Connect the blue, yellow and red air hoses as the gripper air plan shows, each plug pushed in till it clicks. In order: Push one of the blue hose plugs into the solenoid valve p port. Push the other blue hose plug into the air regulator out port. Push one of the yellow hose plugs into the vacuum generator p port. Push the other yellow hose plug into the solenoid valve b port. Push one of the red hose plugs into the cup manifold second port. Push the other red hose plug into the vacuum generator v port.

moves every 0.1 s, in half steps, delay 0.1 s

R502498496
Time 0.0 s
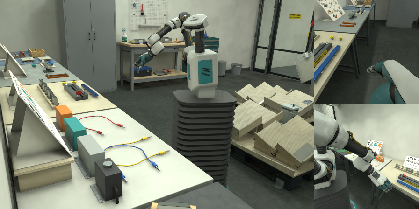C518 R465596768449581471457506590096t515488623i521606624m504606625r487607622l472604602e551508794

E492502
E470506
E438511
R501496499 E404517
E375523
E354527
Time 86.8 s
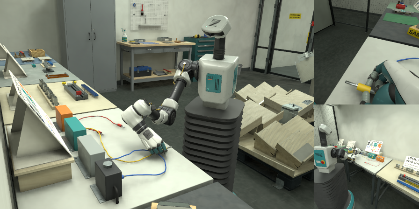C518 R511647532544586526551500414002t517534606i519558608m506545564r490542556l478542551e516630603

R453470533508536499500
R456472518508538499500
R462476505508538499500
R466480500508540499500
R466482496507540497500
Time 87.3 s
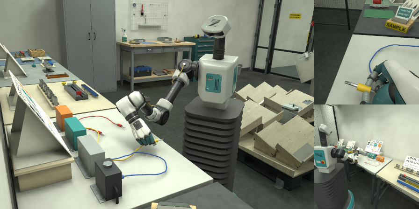C518 R500641539551584518526505404002t517534606i519558608m506545563r490543556l478542551e507634614

R467482494507540497500
R469482493507540497500
R470484491508542496500
R471484489508540496500
R474484489508540496500
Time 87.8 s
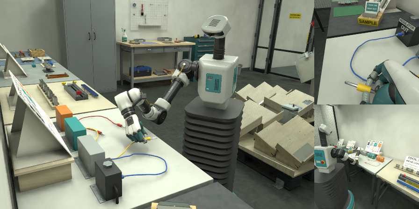C518 R493638537556582506496510401002t517534606i519558608m506545563r490543556l478542551e504634617

R475484487505540496500
R475486487505540496500
R475488487505540496500
R475486487506540495500
R476488488506540495500
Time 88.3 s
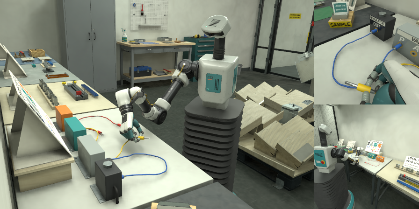C518 R486635533559580491464516408002t517534606i519558608m506545563r490543556l478542551e504634617

R477486491506540495500
R477488491505540493500
R479488492505540493500
R479490492505540493500
R480490493505540493500
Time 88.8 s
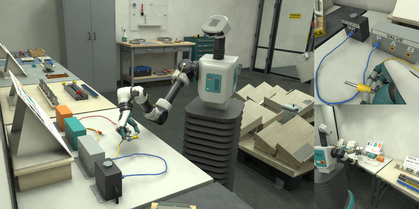C518 R479633529558577473434524428002t517534606i519558608m506545563r490543556l478542551e506634616

R481490496505542493500
R481492499505540493500
R483492500505540493500
R483494500505540493500
R483494503505540493500
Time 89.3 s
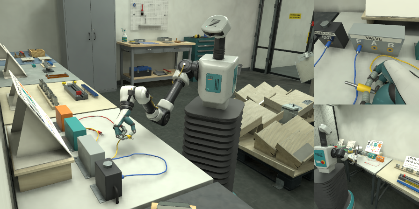C518 R473631528551575458416531455002t517534606i519558608m506545563r490543556l478542551e509635613

R485496504505540493500
R487496505503540492500
R487498505503540492500
R488500506503540492500
R488502506503540495500
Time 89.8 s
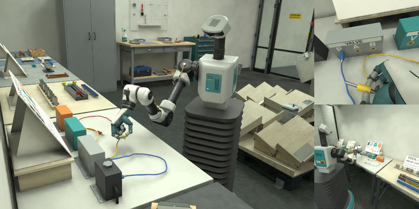C518 R468631528539574445408538486002t517534606i519558608m506545563r490543556l478542551e513635610

R490502508503540495500
R493502507502540494500
R493504507503542492500
R494506505502542494500
R492506504502540494500
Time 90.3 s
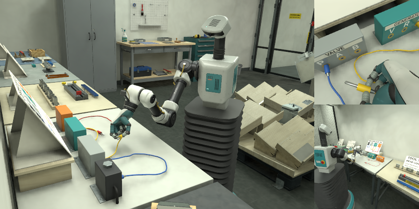C518 R465632529523573436411543518002t517534606i519558608m506545563r490543556l478542551e518635606

R492506504502540494500
R492506504502540494500
R492506501501540496500
R493508500501542496500
R490510500501542496500
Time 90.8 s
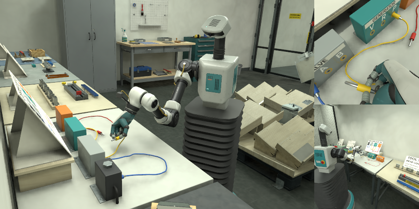C518 R462635530504573432424547546002t517534606i519558608m506545563r490543556l478542551e521633603

R487512498501540496500
R483514496501540496500
R480514491501538496500
R476516488501534496500
R475514487500524497500
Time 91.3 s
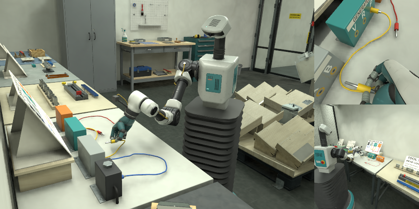C518 R457639529484574435446549568002t517534606i519558608m506545563r490543556l478542551e522629598

R476512488498514499500
R484506491
R495500497500502500500
R500498500
hold
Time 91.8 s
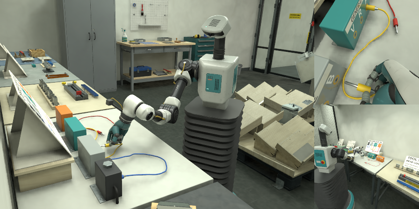C518 R451642526478574437455550574002t517534606i519558608m506545563r490543556l478542551e520625596

hold
hold
hold
R503494500
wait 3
R501498498495500494500
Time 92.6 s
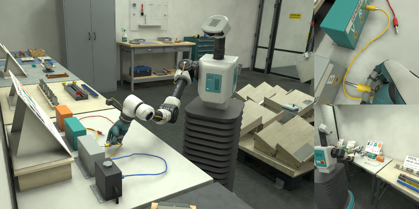C518 R451642526478574437455550574002t517534606i519558608m506545563r490543556l478542551e520624596

R498500496492500487500
R492500497486500478500
R489500495483498476500
R487498494487498481500
R487496491
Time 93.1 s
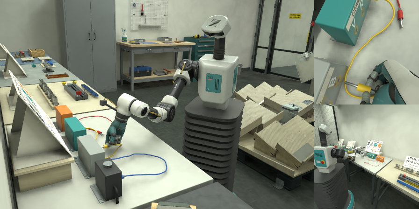C518 R450643525487571431462561570002t517534606i519558608m506545563r490543556l478542551e515623597

R487496491
R485496490
R484496491
R484496491
R482496490499502502500
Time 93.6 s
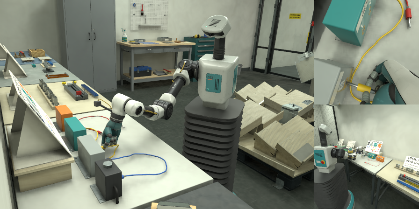C518 R446643522490570429464564568002t517534606i519558608m506545563r490543556l478542551e511619596

R482496490498504503500
R481494489
R479494488
R478496487
R474494484
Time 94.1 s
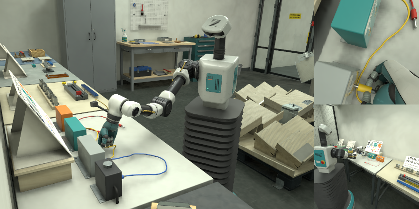C518 R442643520488569429465564568001t516535606i519558608m506545563r490543556l478542551e510614594

R476496486
R481494489
hold
hold
hold
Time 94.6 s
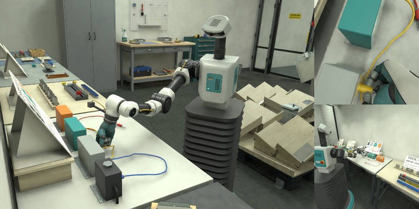C518 R440643518488569429465564568001t514535605i518558608m506545563r490543556l478542551e508609592

R495496497t506516495i503483493m500500501
R502496501t503499512i499501511m500499505r500498503l501498502
R504496501t502473520i496530519m500501507r500498507l501498506
R503498500t500462516i496541514m500501508r500498508l501498507
R507490507t501466507i499536504m500500506
R509480521500498500500t500479500i500527498m500499504r500499503l500499502
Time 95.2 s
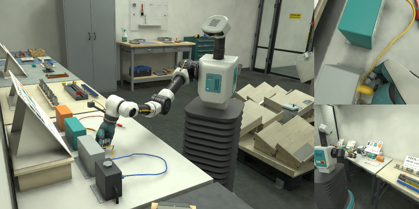C518 R439642518488569428464564568032t515514624i515576627m506545570r490541563l479540557e508611593

R507470532502492501500i500523495m500499503l500500501
R506456536502482504500t499497500i499520495r500500501l500500501
R507454535503472510500i500512496
R510462531504466512500t500501500i499499500
R509474529504462512500i500493502
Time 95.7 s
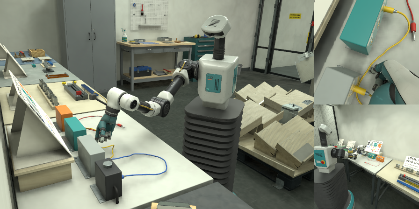C518 R441635524493569428456563564067t515493624i515607623m506544575r490540566l479539559e507616596

R507482525504460512500i500492502
R507488522501460513500i500496501
R507490522501460513500
R507490522500460514500
R506492519500460514500
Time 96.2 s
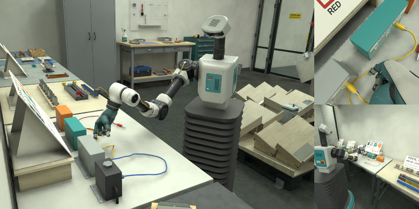C518 R442631529507571429433556549063t515494624i515600625m506544575r490540566l479539559e505623603

R506494519498460513500
R506494516496460512500
R506494516496460512500
R504494515496462512500
R504494515496462512500
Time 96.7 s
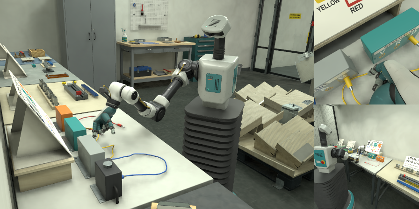C518 R444630534524571434414547520063t515494624i515599625m506544575r490540566l479539559e501628612

R505494513496460512500
R504494512495460514500
R504496512495460514500
R504496512495462514500
R504494512494462513500
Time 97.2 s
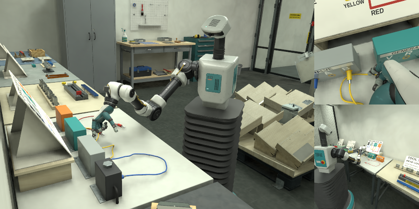C518 R445630537536573442408537489063t515494624i515599625m506544575r490540566l479539559e496629621

R505496511494460513500
R505496511494460513500
R505496511494460513500
R505496511492462511500
R505498511492462511500
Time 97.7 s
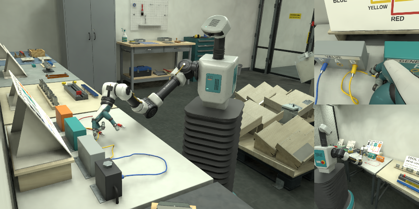C518 R446630540546575452413526458063t515494624i515599625m506544575r490540566l479539559e490628629

R505496511492462511500
R505496511492460511500
R506496512490460510500
R506498512490460510500
R506498512489462509500
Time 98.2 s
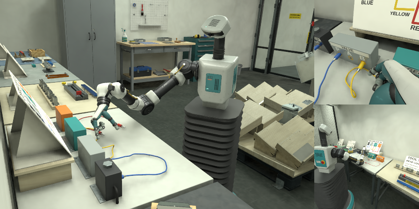C518 R447630542552577462428516433063t515494624i515599625m506544575r490540566l479539559e485625634

R506498512489462509500
R506500512489462509500
R506500512490466508500
R506502509491472506500
R505504506495480504500
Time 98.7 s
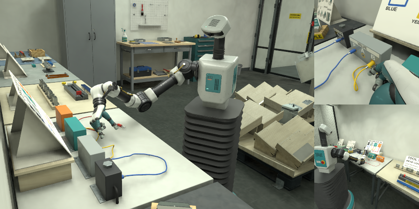C518 R448631546557578474454504411063t515494624i515599625m506544575r490540566l479539559e482622636

R505504503496488502500
R505502503499494502500
hold
hold
R503496502500500500500
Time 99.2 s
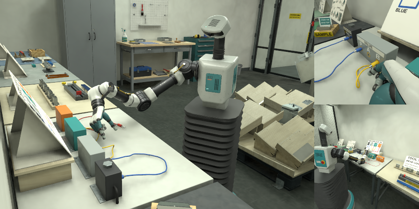C518 R448633547558579478463500407063t515494624i515599625m506544575r490540566l479539559e481621636

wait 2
B500501496
B502502484
B504503467
B506504451
B507505439
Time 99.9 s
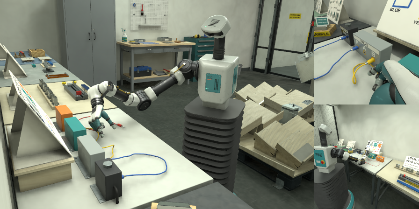C518 R446633550557578476461500408063t515494624i515599625m506544575r490540566l479539559e481621640

R502496501 B509506433
B509506430
B508505435
B506505445
B505504459
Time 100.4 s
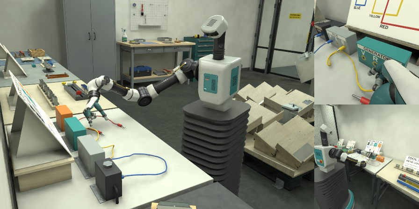C518 R427633583550578463440500420063t515494624i515599625m506544575r490540566l479539559e483621661

B503502477
hold
hold
hold
hold
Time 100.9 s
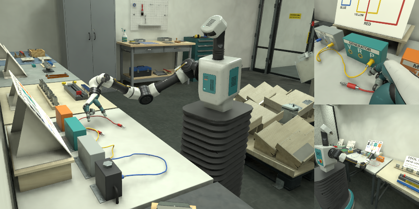C518 R423633595547578459433500425063t515494624i515599625m506544575r490540566l479539559e485621668

R509504496
R515514491
R523530483
R527538478499502502500
R531542477
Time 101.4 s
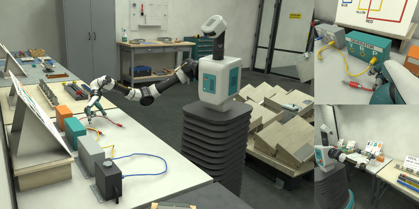C518 R425637593546578459433500425063t515494624i515599625m506544575r490540566l479539559e486623668

R530538479
R527532482
R527526484
R524514494504500499500
R524504504509500496500
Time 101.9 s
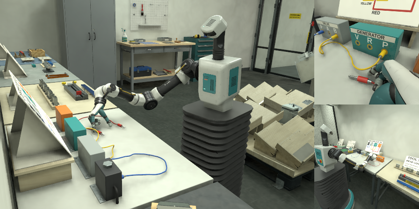C518 R431645589546579458433500426063t515494624i515599625m506544575r490540566l479539559e492630667

R524492512516500494500
R522488518519500493500
R522486518521500491500
R522486520519500491500
R523488521517498492500
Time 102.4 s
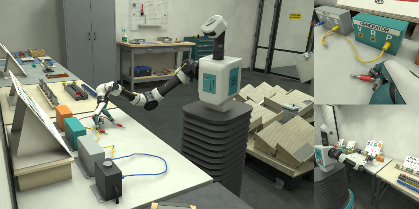C518 R437645593550581469433514427063t515494624i515600625m506544575r490540566l479539559e492630667

R522490520512498495500
R518494517
R513496512
hold
hold
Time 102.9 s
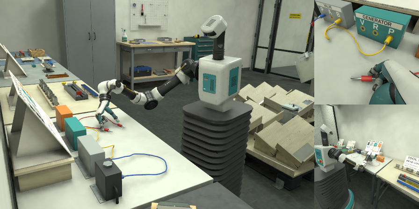C518 R440644597553581475434521428063t515494624i515600625m506544575r490540566l479539559e492630669

hold
hold
hold
R501496502
hold
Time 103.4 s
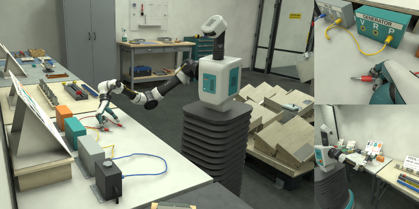C518 R440644597553581475434521428063t515494624i515600625m506544575r490540566l479539559e492630670

hold
hold
R501496498499500502500t500507500i500493500
R500494494499498502500t500511498i500487495
R498494491497494503500t500512494i500488494
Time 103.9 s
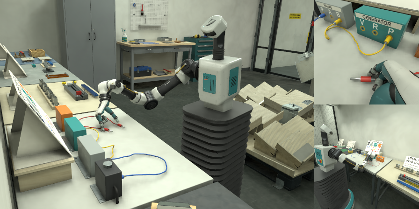C518 R440644597553581475434521428060t515495624i515598625m506544575r490540566l479539559e492630670

R496496491497492505500t500512487i501486483
R496498491496490507500t501511484i501489486
R496498491496490507500t501512488i501490490
R498500491494488509500t501513494i501491498
R498500491494488509500t501510498i501495500
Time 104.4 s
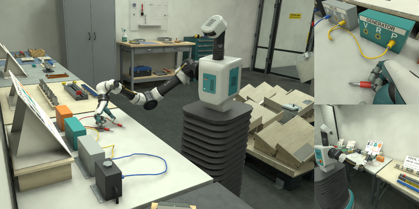C518 R438644595551583476439516422026t516518607i516574608m506544575r490540566l479539559e491630667

R498502491494486509500t501509499i500495500
R497500489492486508500t500501500i500498499
R497500489492486508500t500501499i501492497m500500498r500500498l500500499
R496500491492488508500t500499500i500497500m500500499r500500501l501500500
R498500491494490509500t501502500r500500501
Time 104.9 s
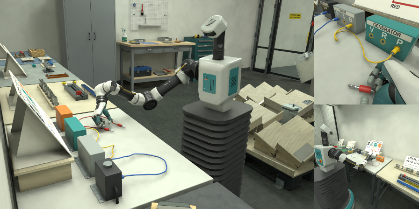C518 R437645592548585477447506415013t517526606i518565606m506544574r490540565l479539559e491629665

R498500493494490507500t501505498i501496499r500500499l500500499
R498500491495492505500t500502500i500501500m500500501r499500500l500500501
R496502491497494503500i500501500r500500501
R498506491497496503500r500500501l500500501
R500506494
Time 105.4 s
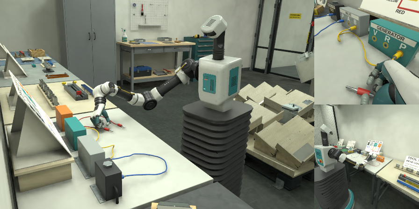C518 R436647590546586476453501412011t517529606i518565607m506544574r490540566l479539560e490628662

R502508499
R502506501
R502508501
R502506501
R504508499
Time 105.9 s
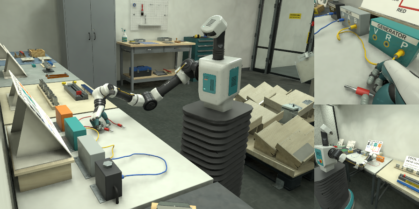C518 R435649590546586476454500411011t517529606i518566607m506544574r490540566l479539560e491629661

R504506501
R504504501
R502502501
hold
hold
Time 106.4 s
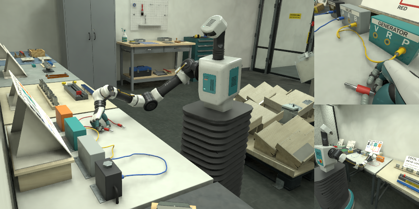C518 R435651590546586476454500411011t517529606i518566607m506544574r490540566l479539560e491629661

hold
R502496499t500505500i500496500
hold
Ri500495500
Rt500497500i501495500
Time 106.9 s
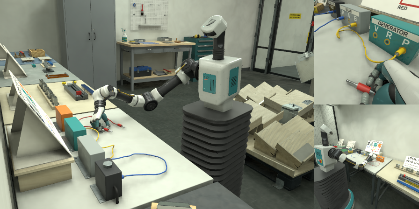C518 R435651590546586476454500411006t518532606i518563607m506544574r490540566l479539560e491629661

Ri501495500
Ri501495500
Ri500495500
Ri500498500
Rt500503499i500499499m500500499r500500499l500500499
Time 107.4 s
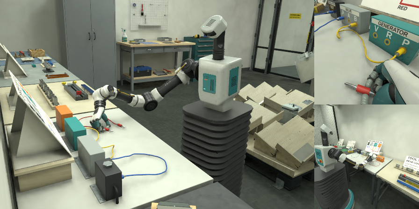C518 R435651590546586476454500411006t517528606i519556608m506544574r490540566l479539560e491629661

Rt501506498i501497497m500500497r500500497l501500497
Ri501496497
Rt500505498i501494497m500500497r500500497l501501497
Rm500500497r500500497l501500497
R502488501t500508496i502489494m500500497
